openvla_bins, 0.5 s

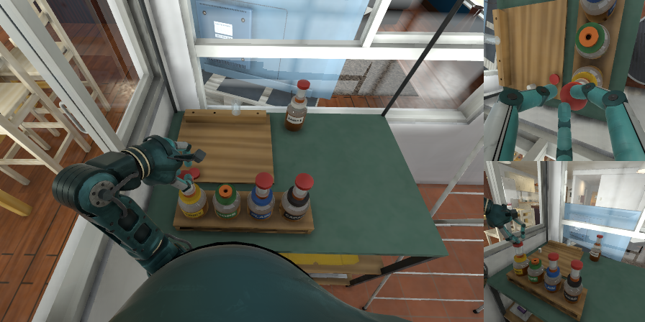R -142 24 563, 21 20 96, -44 89 -9, 21, tips 0 -20 152, 16 9 151, -15 9 151. Base. Head -8 55. Camera 729, 0 -57 -82

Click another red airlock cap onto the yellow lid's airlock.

127 137 139 128 128 128 45 128 128 128 128 128 128 127 128 129 128 128 128 128 128
